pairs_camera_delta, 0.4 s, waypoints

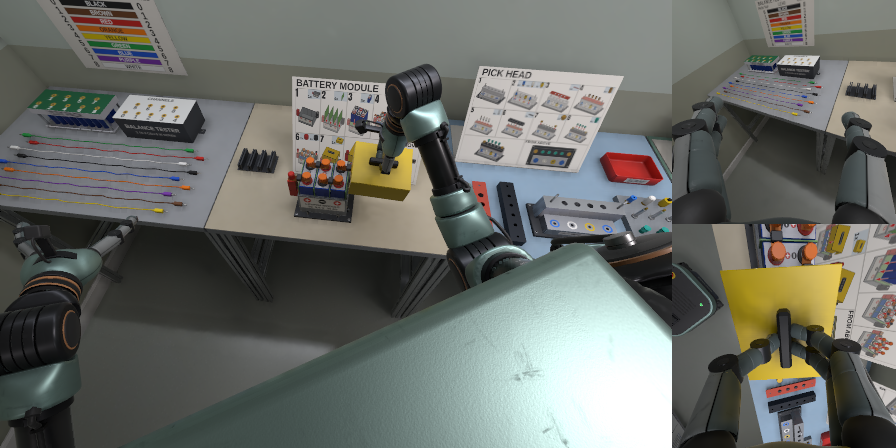R 115 -151 720, -5 29 95, 13 -95 30, 7, tips 0 -12 145, 12 13 146, -12 13 146. L -445 8 522, -40 -53 75, 91 -15 39, 126, tips 0 75 145, 12 -74 147, -12 -74 147. Base. Camera 801, 0 -52 -86

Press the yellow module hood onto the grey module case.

R: position x=-151 y=-59 z=+46 rotation rx=-14.1 ry=+2.9 rz=-1.7 grip=-7 thumb thumb_x=+0 thumb_y=+29 thumb_z=-18 index index_x=+0 index_y=-24 index_z=-13 middle middle_x=+0 middle_y=-24 middle_z=-13 | L: position x=-1 y=+0 z=+1 rotation rx=+0.0 ry=+0.1 rz=+0.0 | base forward=+0 left=+0 turn_left=+0.0
